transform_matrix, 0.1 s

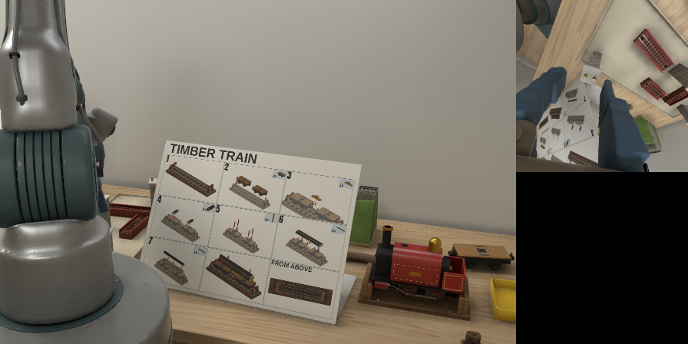R 342 278 965, 16 -18 -97, 76 65 0, 56. Base. Camera -391 -608 1439, 78 53 -33, 56 -83 1
matrix: -0.635 0.757 0.156 0.342 0.735 0.654 -0.179 0.278 -0.238 0.001 -0.971 0.965; gripper: 0.056
base: 0.000 0.000 0.000

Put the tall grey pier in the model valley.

matrix: -0.629 0.762 0.154 0.343 0.741 0.647 -0.181 0.278 -0.238 0.000 -0.971 0.960
